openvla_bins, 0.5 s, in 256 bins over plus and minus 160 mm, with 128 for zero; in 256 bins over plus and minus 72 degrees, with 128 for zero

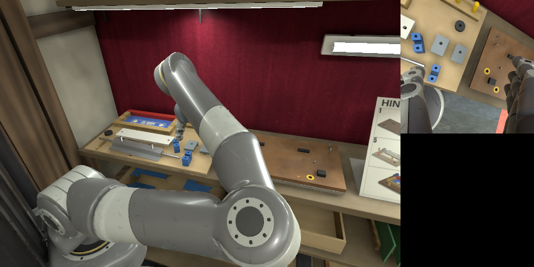R 14 -13 816, 26 47 84, 96 -24 -17, 152, tips 0 -92 176, 30 90 178, 0 90 178, -30 90 178. Camera 582, -5 -84 -54

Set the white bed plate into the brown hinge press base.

44 93 154 126 83 100 255 128 128 128 128 128 128 128 128 128 128 128 128
